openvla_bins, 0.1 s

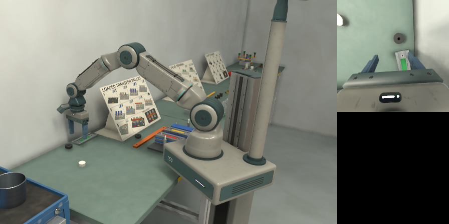R -438 107 1490, -6 94 33, -82 -23 52, 84. Base. Camera 691, 7 -94 -33

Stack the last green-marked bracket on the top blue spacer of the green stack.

130 127 142 129 121 126 194 128 128 128
